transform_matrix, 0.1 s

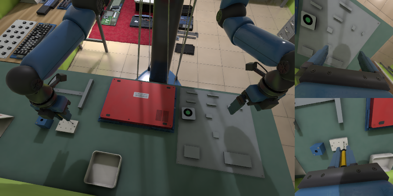R 603 -319 91, -1 0 -100, -5 100 0, 18. L 480 339 135, 0 0 -100, -30 95 0, 94. Base. Camera 794 19 633, -51 -7 -86, -16 99 2
right matrix: -0.999 -0.053 -0.006 0.603 -0.053 0.999 0.001 -0.319 0.006 0.001 -1.000 0.091; gripper: 0.018
left matrix: -0.954 -0.298 0.002 0.480 -0.298 0.954 0.000 0.339 -0.002 -0.001 -1.000 0.135; gripper: 0.094
base: 0.000 0.000 0.000

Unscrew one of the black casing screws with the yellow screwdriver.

right matrix: -0.999 -0.053 -0.006 0.603 -0.053 0.999 0.001 -0.319 0.006 0.001 -1.000 0.090; gripper: 0.000
